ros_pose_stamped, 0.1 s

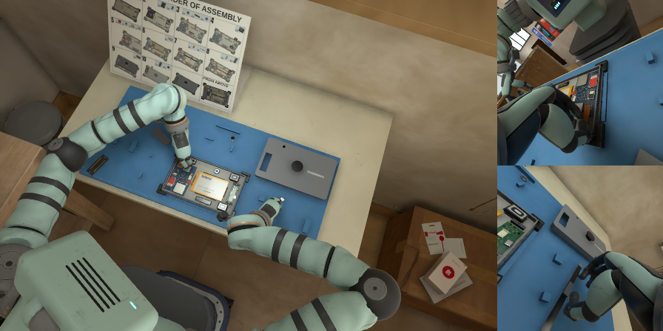R 445 -203 32, 2 -9 -100, 94 -33 5, 14, tips 14 21 91, 15 59 92, 6 36 62. L 514 85 15, 0 0 -100, 73 68 0, 0, tips 15 -31 91, 15 -48 91, 5 -36 62. Base. Camera 197 -206 996, 35 10 -93, 36 -93 3
right_pose: {position: {x: 0.4446, y: -0.2033, z: 0.0318}, orientation: {x: 0.816, y: 0.576, z: -0.017, w: 0.044}}
right_gripper: {position: 0.0142}
right_thumb: {thumb_x: 0.0143, thumb_y: 0.0207, thumb_z: 0.0906}
right_index: {index_x: 0.0146, index_y: 0.0585, index_z: 0.0917}
right_middle: {middle_x: 0.0056, middle_y: 0.0364, middle_z: 0.0622}
left_pose: {position: {x: 0.5140, y: 0.0845, z: 0.0148}, orientation: {x: -0.399, y: -0.917, z: 0.001, w: 0.002}}
left_gripper: {position: 0.0000}
left_thumb: {thumb_x: 0.0147, thumb_y: -0.0314, thumb_z: 0.0905}
left_index: {index_x: 0.0154, index_y: -0.0475, index_z: 0.0914}
left_middle: {middle_x: 0.0054, middle_y: -0.0364, middle_z: 0.0624}
base: {forward: 0.0000, left: 0.0000, turn_left: 0.000}

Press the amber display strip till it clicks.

right_pose: {position: {x: 0.4451, y: -0.2032, z: 0.0314}, orientation: {x: 0.816, y: 0.576, z: -0.018, w: 0.044}}
right_gripper: {position: 0.0143}
right_thumb: {thumb_x: 0.0144, thumb_y: 0.0206, thumb_z: 0.0906}
right_index: {index_x: 0.0146, index_y: 0.0586, index_z: 0.0916}
right_middle: {middle_x: 0.0055, middle_y: 0.0364, middle_z: 0.0617}
left_pose: {position: {x: 0.5144, y: 0.0858, z: 0.0133}, orientation: {x: -0.387, y: -0.922, z: 0.001, w: 0.003}}
left_thumb: {thumb_x: 0.0146, thumb_y: -0.0316, thumb_z: 0.0905}
left_index: {index_x: 0.0153, index_y: -0.0472, index_z: 0.0919}
left_middle: {middle_x: 0.0054, middle_y: -0.0364, middle_z: 0.0625}
base: {forward: 0.0002, left: 0.0000, turn_left: 0.000}
